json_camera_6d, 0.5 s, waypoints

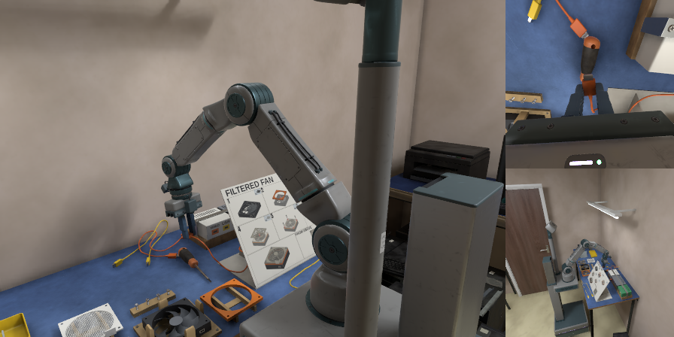R -203 206 1107, 14 97 19, 62 -24 75, 19. Base. Camera 612, -3 -96 -28
{"arm": {"position": [-0.203, 0.206, 1.107], "rotation": [-0.774, -0.016, 0.633, 0.618, -0.238, 0.750], "gripper": 0.019}, "base": [0.000, 0.000, 0.000]}

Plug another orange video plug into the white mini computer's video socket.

{"arm": {"position": [-0.119, 0.208, 1.174], "rotation": [-0.639, -0.066, 0.766, 0.760, -0.205, 0.617], "gripper": 0.000}, "base": [0.000, 0.000, 0.000]}
